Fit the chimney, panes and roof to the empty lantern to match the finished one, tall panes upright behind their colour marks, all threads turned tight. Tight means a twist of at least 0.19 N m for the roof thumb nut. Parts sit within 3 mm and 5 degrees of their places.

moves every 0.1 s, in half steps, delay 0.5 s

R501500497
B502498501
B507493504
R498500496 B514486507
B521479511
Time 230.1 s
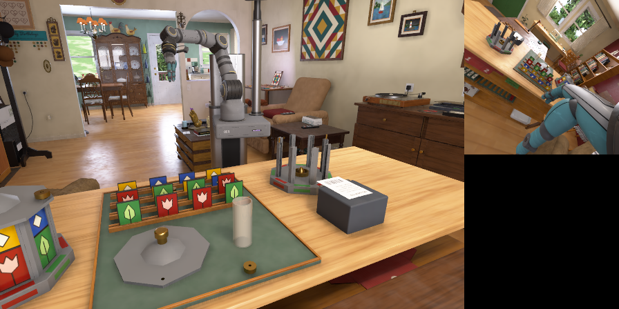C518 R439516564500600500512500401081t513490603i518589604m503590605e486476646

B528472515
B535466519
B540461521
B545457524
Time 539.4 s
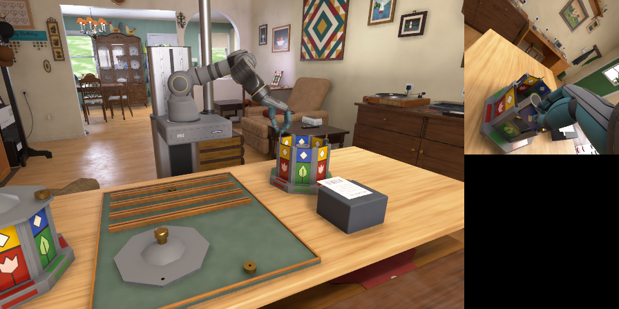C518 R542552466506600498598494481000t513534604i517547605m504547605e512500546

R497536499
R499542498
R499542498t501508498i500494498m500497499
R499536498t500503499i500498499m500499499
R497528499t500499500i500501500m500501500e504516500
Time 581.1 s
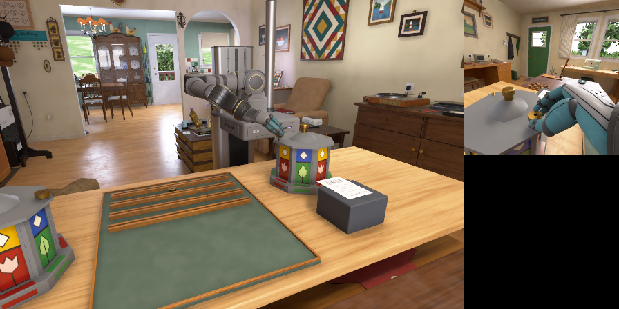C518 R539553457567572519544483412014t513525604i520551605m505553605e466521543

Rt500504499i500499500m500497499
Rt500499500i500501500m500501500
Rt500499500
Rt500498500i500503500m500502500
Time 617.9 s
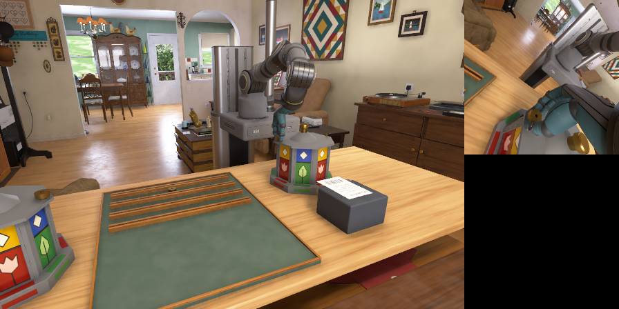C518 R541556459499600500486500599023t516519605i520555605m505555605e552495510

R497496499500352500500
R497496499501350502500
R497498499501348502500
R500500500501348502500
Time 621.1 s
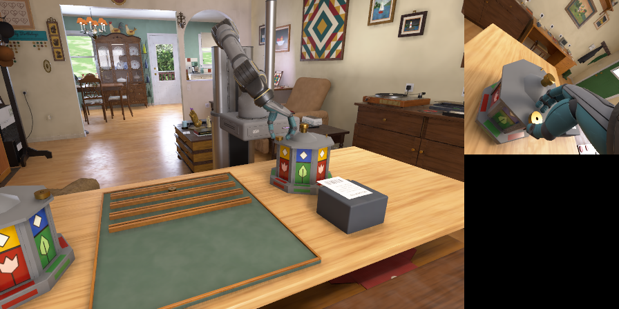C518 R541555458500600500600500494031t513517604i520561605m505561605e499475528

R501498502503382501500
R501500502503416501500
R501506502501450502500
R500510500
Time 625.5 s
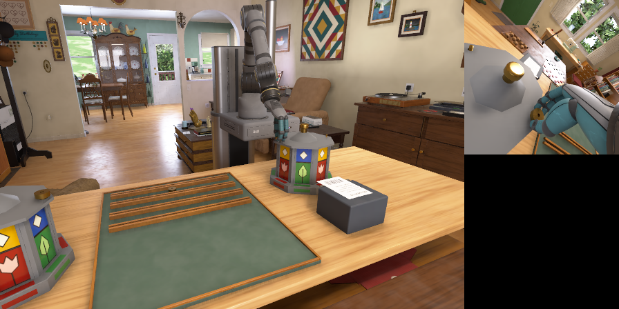C518 R540556458500600501517501402016t511525604i520554605m504552605e525459542

R501498502500598500500
R503496501499604503500
R503496501497594504500
R503496501497568504500
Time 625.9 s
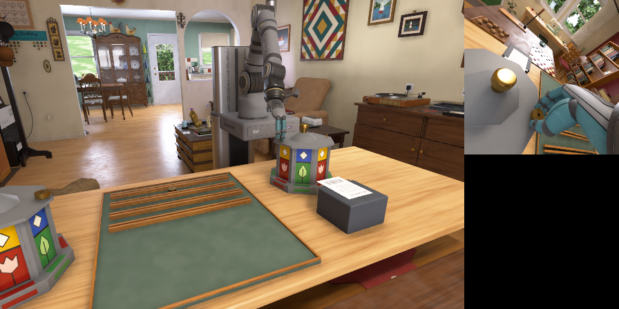C518 R540556458501600501490501400016t512525604i520554605m504553605e536459544

hold
hold
hold
hold
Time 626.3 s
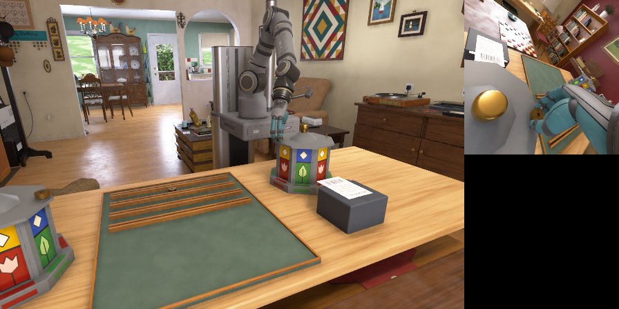C518 R540556458501600501447502415016t512525604i520554605m504553605e548462545

hold
R502498499499516498500
R500498500499534498500
R499498498499562498500
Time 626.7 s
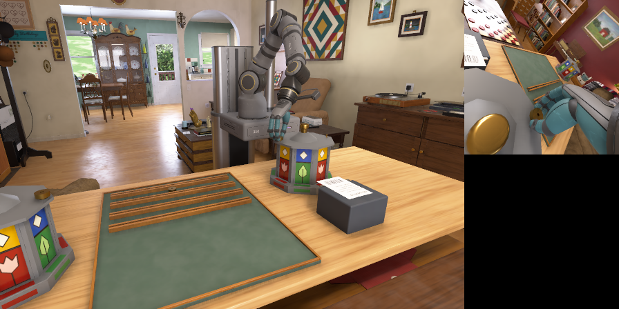C518 R540556458500600500429500429016t512525604i520554605m504552605e555465544

R499498498499580498500
R499498498500580500500
R499498498500570500500
R499498498500546500500
hold
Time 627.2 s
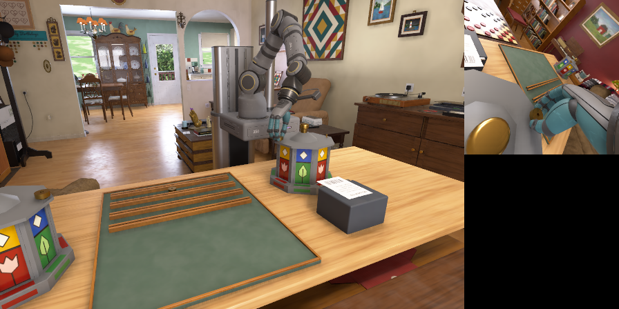C518 R540556458500600500425500434016t512525604i520554605m504552605e556466543

hold
hold
hold
hold
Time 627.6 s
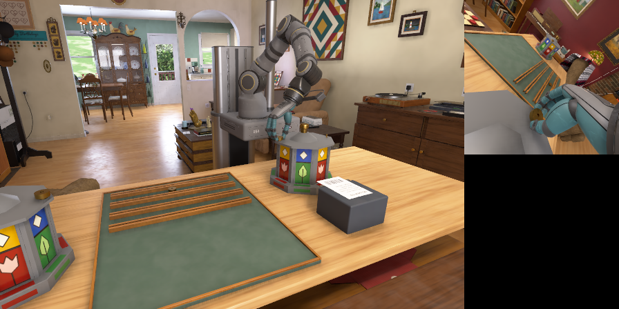C518 R540556458500600499405500468016t510524604i520553605m504552605e562472538

Rt509519494i498490497
R497496499
R496496500
hold
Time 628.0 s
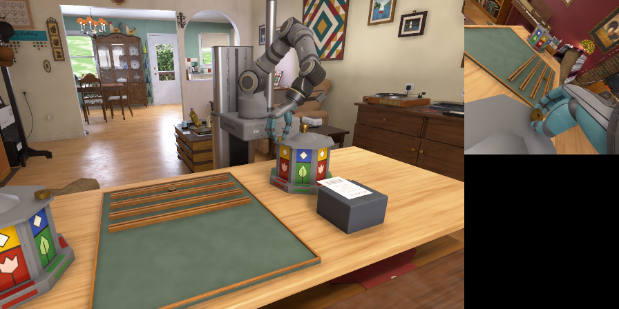C518 R540556458500600499402500478016t510524604i520552605m504552605e563474537

hold
R497496499
hold
Rt510520493
hold
Rt505510497i499495498m500495498
Rt499500500i500499500m500499500
Rt500499500i500501500m500501500
Rt500499500i500502500m500502500
Rt501499500i500503500m500503500
Rt501498500i500503500m500503500
Rt502495500i500507500m500507500
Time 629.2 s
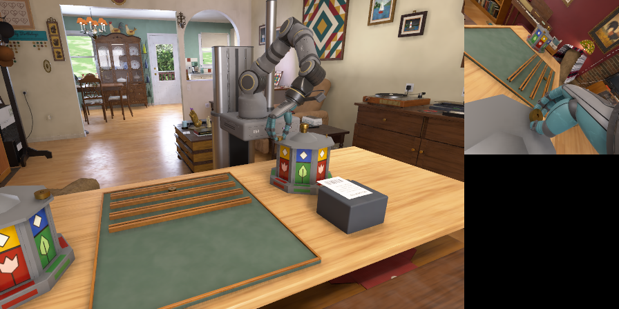C518 R540556458500600499402500478016t510523604i520552605m505552605e563474537

Rt503496500
Rt503498500m501505500
hold
hold
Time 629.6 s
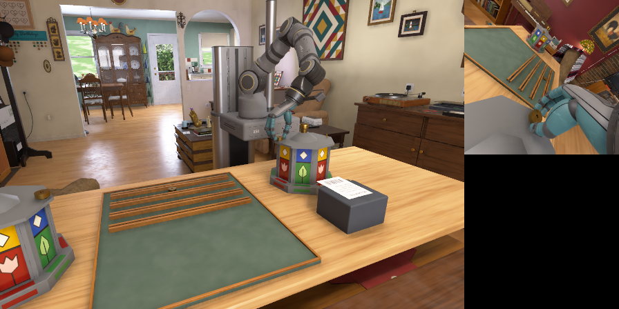C518 R540556458500600499402500478021t509521605i520554605m505554605e563473537

hold
hold
hold
R499500498500490500500
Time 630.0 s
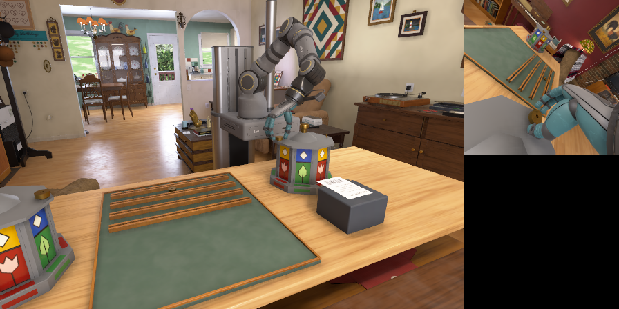C518 R540556458500600499402500478031t512517605i520561605m505560605e563473537

R499498498500470500500
R499498498500452500500t500507500i500495500m500494500
R499498498500438500500i500489500m500489500
R500498500500444500500t500507500m500492500
R500500500500462500500t500501500i500495500m500494500
Rt500505499i499499499m500499499
R500500500t501513496i499496498m500496497
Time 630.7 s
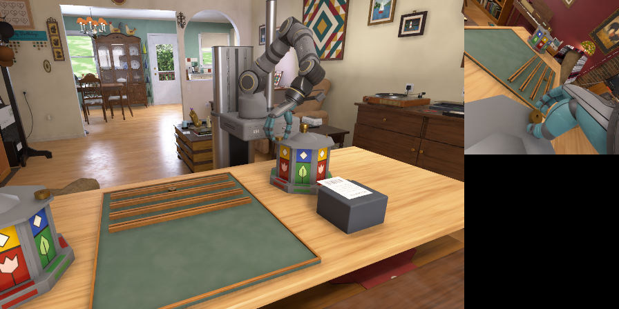C518 R540556458500600499403500474032t512517605i520561605m506561605e563473537

Rt501520494i498492497m499493496
Rt501519494i498491497
Rt501519494i498490497m499491497
hold
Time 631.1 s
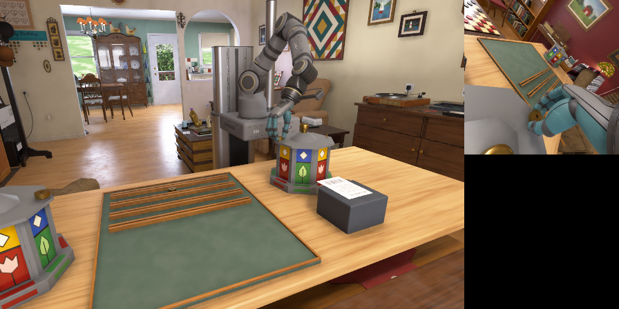C518 R540555458500600499415500448019t513521605i521553606m506553606e559468541

Rm500492497
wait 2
R499498498502506499500t502527489i498486495m500489495
R499498498502516499500t503530487i498484494m500487494
R499498498500528500500t503531486i498483494m500486493
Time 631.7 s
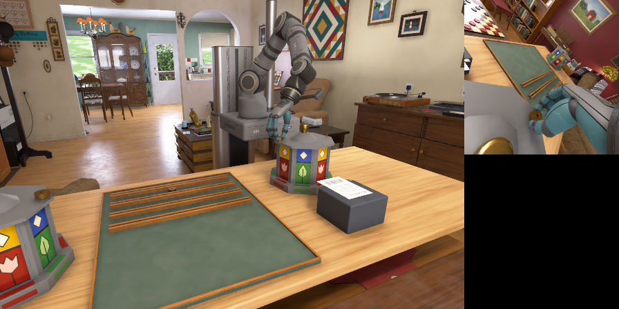C518 R540556458500600499416500445017t513523604i520553605m505552605e559468542

R500498500500538500500
R500498500500544500500
R502498499500548500500
R502498499500548500500t506529487i497485494
R500498500500548500500t507528488i497486494m498486493
R500498500500548500500t508526490i497487495
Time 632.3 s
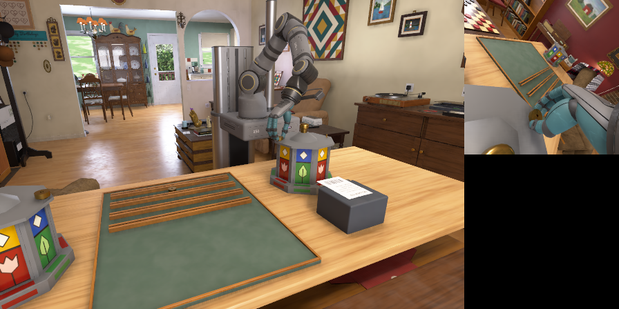C518 R540556458500600500412500453016t512524604i520553605m506552605e559469541

R498498501500548500500t510525491i497488496m498486494
R498498501500550500500t511524491i497489496
R498498501499550498500t512523491
R500498500499550498500t513523492m497487494
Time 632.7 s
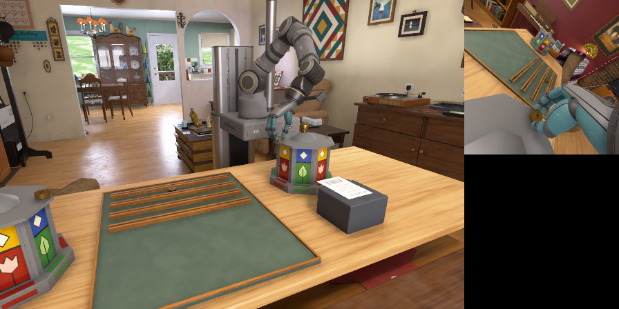C518 R540556458500600499403500476015t508525604i521552605m507553605e563473538

R500498500500550500500t513522492i498490496
R500498500502550499500t514522492m498487494
R500498500502550499500
R497498499500550500500t515523491i497489496
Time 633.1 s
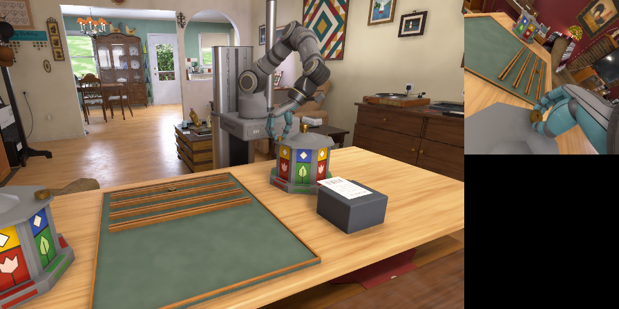C518 R540556458500600499400500501015t506525604i520551605m507553605e565477533

R499498498500548500500t515524491m499486494
R498498496500542500500t516525490i497487495
R498498496499534498500m500489494
R498498496499524498500t517524491m501490495
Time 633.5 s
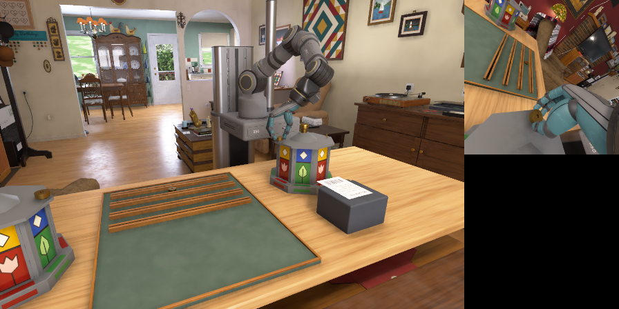C518 R540556458500600499404500527014t506525604i521551605m505553605e565482528

R496498497499512498500t512518494i497490496m501493496
R495498496500498500500t505506499i498497499m499497499
R495498496500488500500t500499500i499500500m499500500
R496498497500480500500t501498500i499501500m499501500
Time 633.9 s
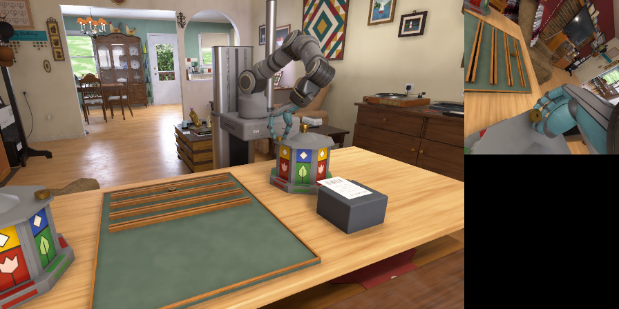C518 R540556458500600500413500549013t506526603i522552605m504551605e564486523

R499498498500478500500t502498500i500502500m500501500
R499496498500482500500t502498500i500503500m500502500
R499492498t503495500i500506500m500506500
R497486499t506495501i499506500m501506500
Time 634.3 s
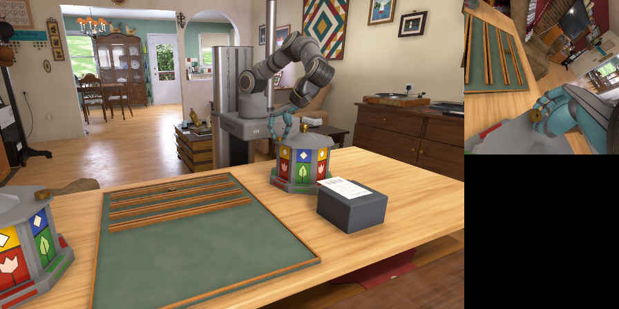C518 R540556458500600499416500554014t505526603i522552605m504552605e564487522

R497480499t506498501i499502500m501504500
R499476498t504495501i499505500m501506500
R499474498t502496500i499504500m501505500
R500480500i499504500
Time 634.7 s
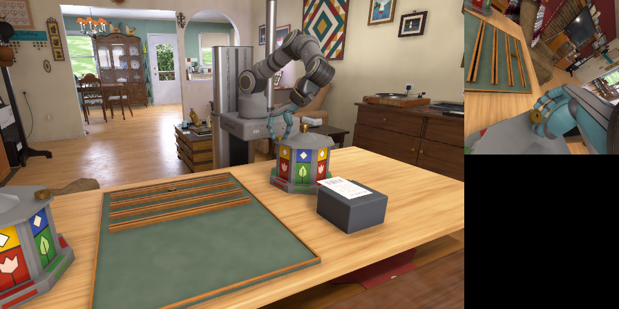C518 R540555458500600500411500545019t505522603i522555605m504554605e564486524

Rt501498500
hold
Rt501500500
hold
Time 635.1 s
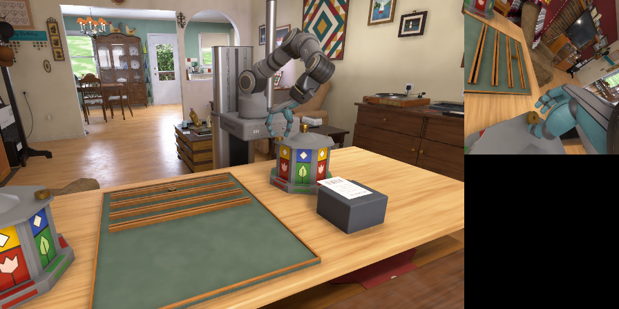C518 R540553458500600499410500544031t511517605i521561605m505561605e564484524

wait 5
R499492498
R497482499
R495470498500498500500
R488462499500496500500
R476472497500492500500
R460488491500486500500
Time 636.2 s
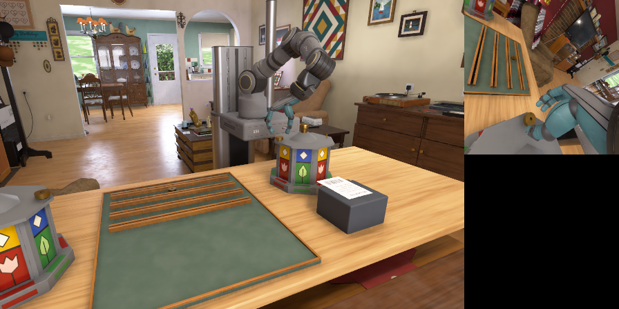C518 R540551458500600500410500544036t513515604i520563605m505564605e564484525

R437510487500480500500
R418524484500472500500
R395538480500466500500
R378548477500460500500
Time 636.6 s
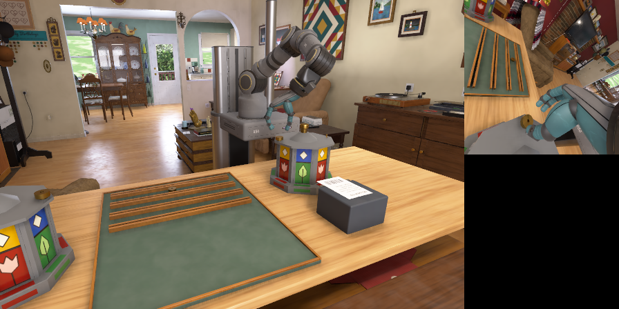C518 R540547458500600499410500543036t513515604i520563605m505564605e563482525

R366554475500456500500
R361556475500454500500
R358558474498454501500
R358558474498452501500
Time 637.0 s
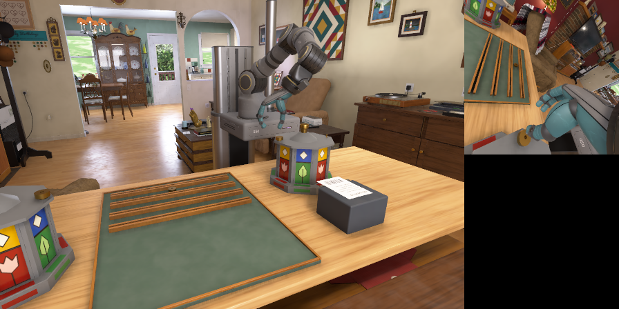C518 R532547456500600499406500535036t513515604i520563605m505564605e561480526

R357558475498452501500
R357558475500452500500
R356558473500452500500
R356560473498452501500
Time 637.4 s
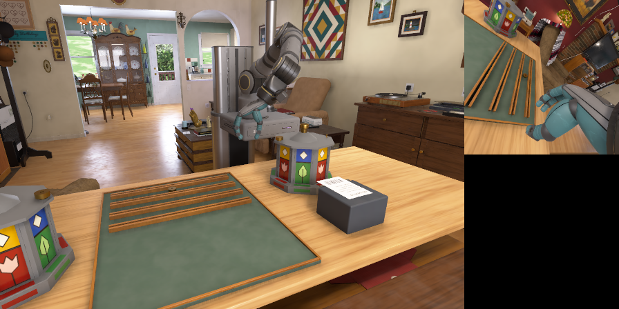C518 R513555452501600500401501514036t513515604i520563605m505564605e556479523

R360558473498454501500
R368554475498456501500
R385548478498462501500
R403542482498468501500
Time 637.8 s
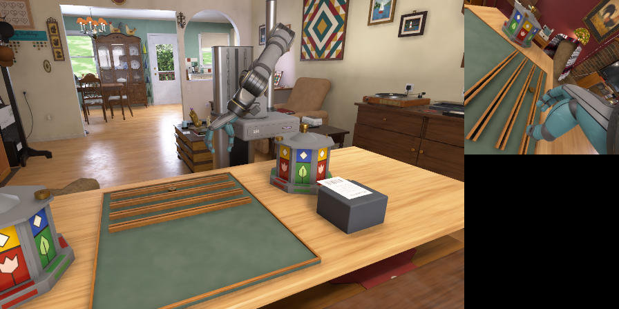C518 R492563448501600500401501489036t513515604i520563605m505564605e547481517

R431546488498478501500
R455548492498486501500
R478546496
R490538498
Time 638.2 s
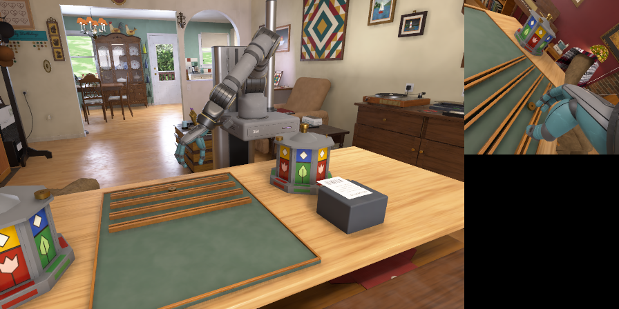C518 R471573444500600501406501465036t513515604i520563605m505564605e532485510

R497524499
hold
hold
hold
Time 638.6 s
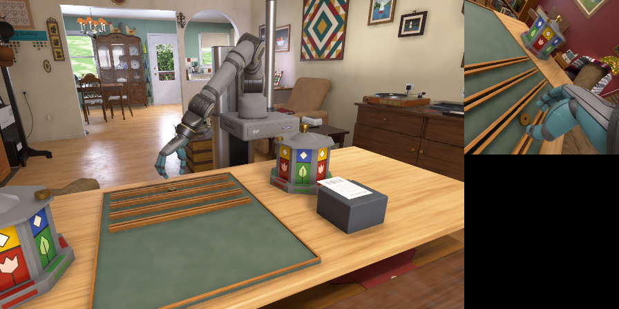C518 R458580441500600500412500452036t513515604i520563605m505564605e520489508

hold
R500500500
hold
R500506500
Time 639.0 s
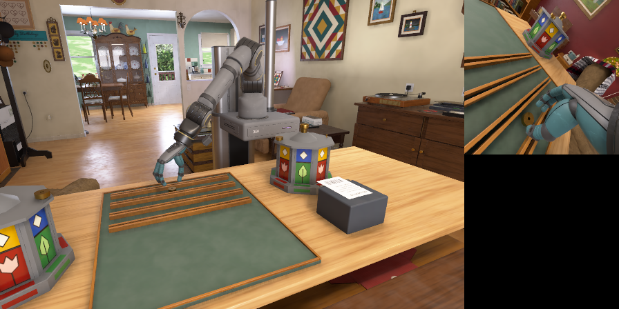C518 R457584441500600500413500451036t513515604i520563605m505564605e518493507

R500512500t500503500i500497500m500497500
R499524498t500505500i500495500m500495500
R499532498i500495500m500495500
R499532498t500504500i500495500m500495500
R500526500t500504500i500495500m500495500
R502516499t500504500i500495500m500495500
Rt500504500i500495500m500495500
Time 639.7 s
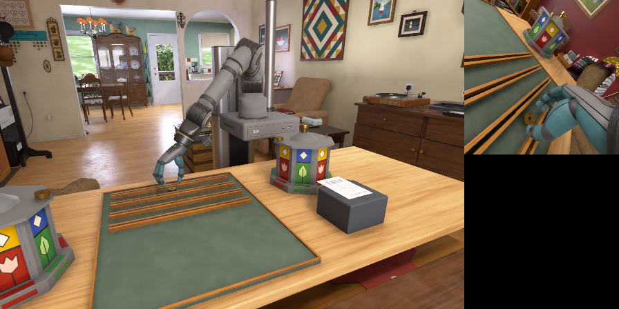C518 R457585441500600500413500451035t513515604i520563605m505563605e518493506

Rt500499500m500495500
Rt500503499i499498499m500499499
Rt501510497i499497498m500497498
Rt502518495i499495498m500495497
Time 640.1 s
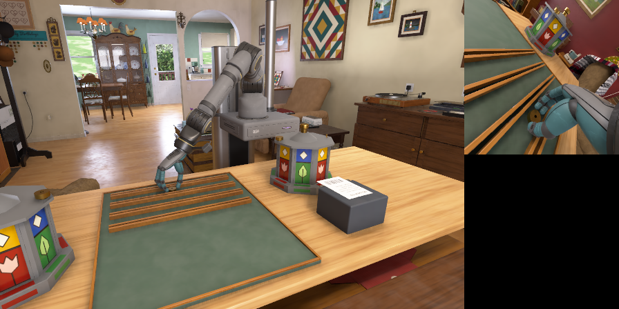C518 R456590441500600500413500451024t513520604i520556605m505557605e518496505

Ri499494498
Rt501515496i499493498m500493497
hold
hold
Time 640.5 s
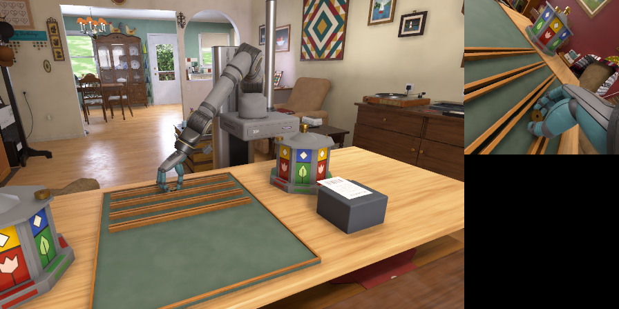C518 R457591441500600500413500451019t513521604i520553605m505553605e518497505

R500490500
R500480500500498500500
R500460500
R503444501500496500500
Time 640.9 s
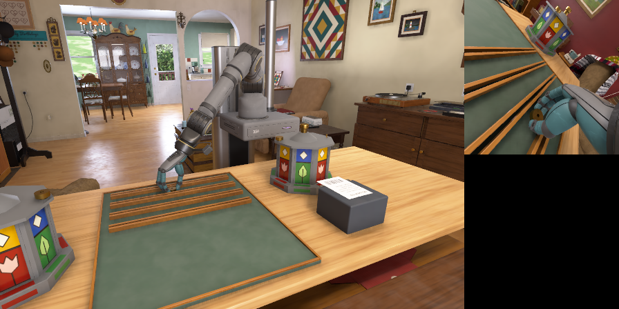C518 R457591441500600500413500451017t513524604i520553605m506553605e518497505

R510436502502490499500
R520438503502482499500
R530448505500472500500
R537456506500464500500
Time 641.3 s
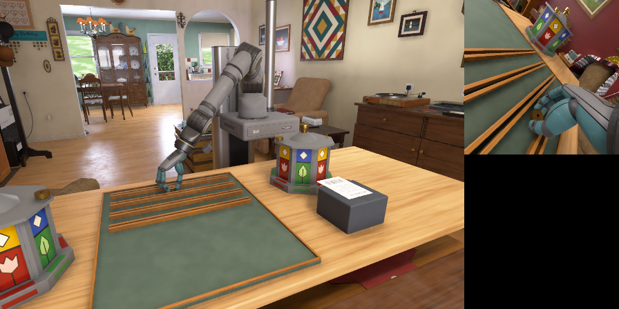C518 R457590441500600500413500450017t513523604i520553605m506553605e518497505

R545464508500456500500
R550470510499450498500
R555472510499446498500
R555474510500444500500
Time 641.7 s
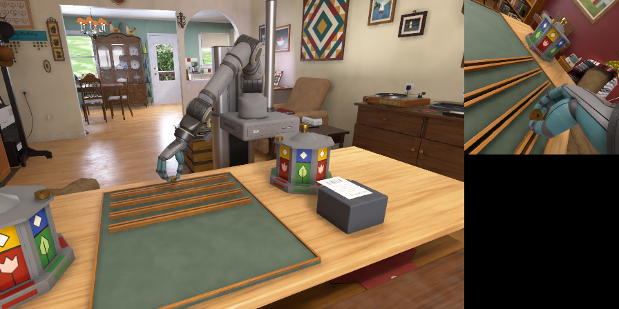C518 R458581441500600500416500446017t513523604i520553605m506553605e518490508

R556474509500444500500
R556474509500444500500
R556474509500444500500
R555474510500446500500
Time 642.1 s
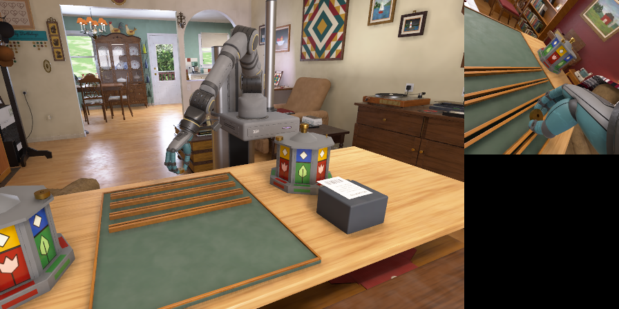C518 R465575443500600500431500428017t513523604i520553605m506553605e516481514

R555474510500446500500
R555474510502446499500
R556474509501444497500
R556474509499444498500
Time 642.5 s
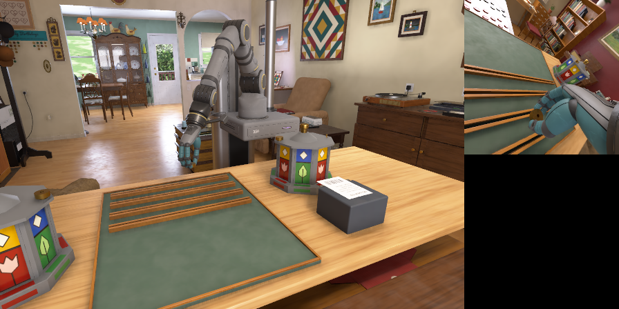C518 R473572444500600500455500411017t513523604i520553605m506553605e508475522

R556474509499444498500
R556474509499444498500
R556474509499444498500
R556474509499446498500
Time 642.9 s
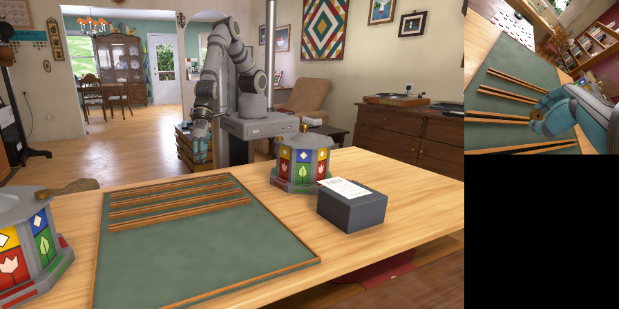C518 R482568446499600501482501402017t513523604i520553605m506553605e499472531

R555474510500446500500e453530526
R555474510500446500500e458532519
R555474510500444500500
R555474510500444500500
